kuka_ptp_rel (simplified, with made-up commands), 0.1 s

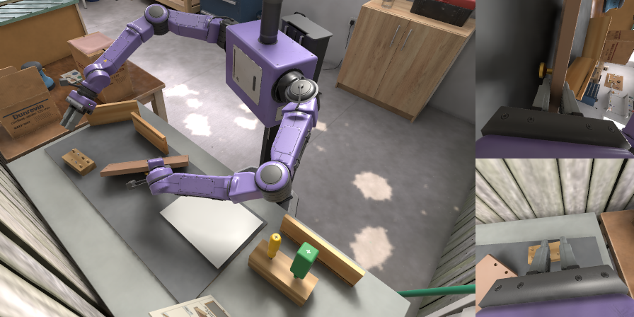R joints 103 38 55 73 94 16 9, 758 -207 920, 74 35 -57, 42 -91 0, 22. L joints 68 43 94 86 116 57 -11, 531 46 831, -4 -84 -54, -16 -53 83, 22. Torso joints 696. Base. Camera 614 773 1624, -35 -58 -74, -87 48 4

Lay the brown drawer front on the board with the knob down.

L: PTP_REL {A1 -0.45, A2 -0.26, A3 0.21, A4 -0.70, A5 0.47, A6 0.63, A7 -1.25}
L: GRIP(0.0)
